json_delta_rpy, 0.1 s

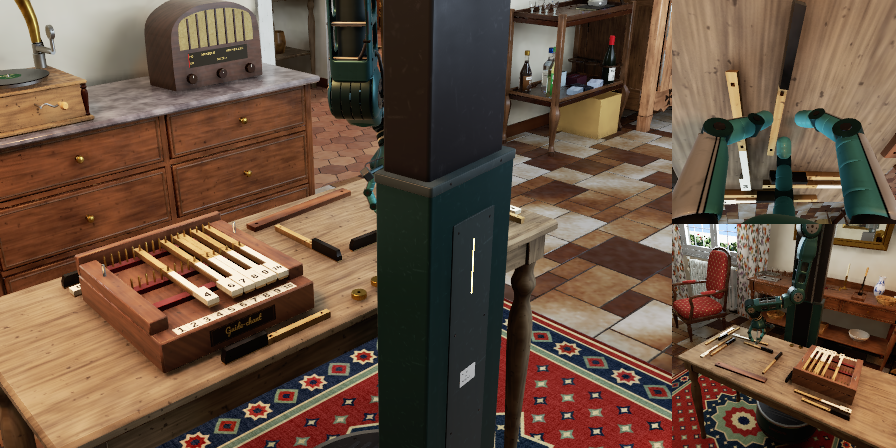R 175 -222 58, 8 -6 -99, 88 -46 10, 30, tips 0 -23 152, 20 12 152, -20 12 153. Base. Camera -769 934 680, 64 -66 -40, -73 -68 -3

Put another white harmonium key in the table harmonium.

{"arm": {"position": {"x": -11.7, "y": -19.5, "z": 0.1}, "rotation": {"roll": 0.8, "pitch": 1.1, "yaw": 4.3}}}
